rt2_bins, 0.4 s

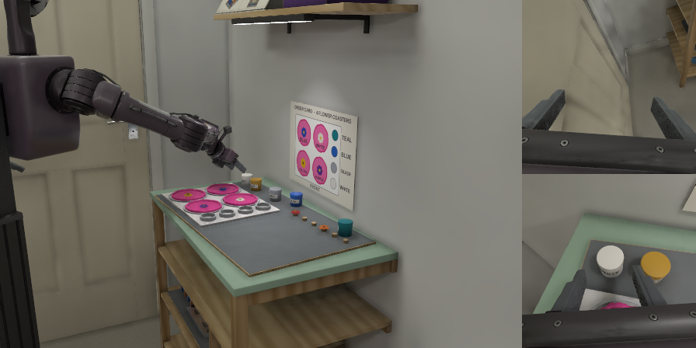R 739 -231 890, 74 -16 -66, -21 -98 0, 58. L 305 497 917, 78 -23 -58, -53 -74 -42, 110. Base. Camera -790 -1325 1389, 81 52 -27, 54 -84 0

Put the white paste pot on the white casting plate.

0 135 127 127 128 129 121 122 128 128 128 128 128 128 0 128 128 128
